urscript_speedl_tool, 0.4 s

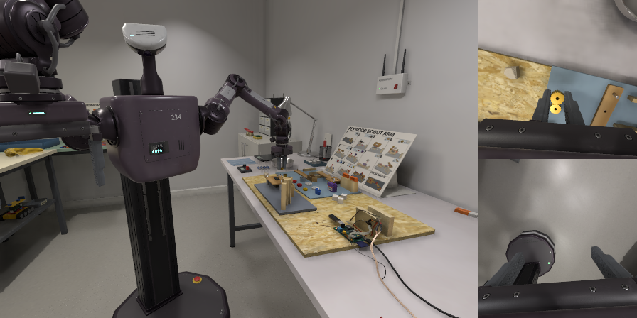R -274 111 321, 0 100 0, -73 0 -68, 110. L 226 351 1246, 0 100 0, 93 0 37, 21. Base. Camera 410, -1 23 97, 100 3 0

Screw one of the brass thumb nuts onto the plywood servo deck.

speedl(in_tool([0.000, 0.001, 0.000, 0.00, 0.00, 0.00]), a=5) # right
rq_move(0) # right
speedl(in_tool([-0.155, -0.112, -0.072, 0.00, -0.01, -1.72]), a=5) # left
rq_move(255) # left
set_base([0.000, 0.000, 0.000])
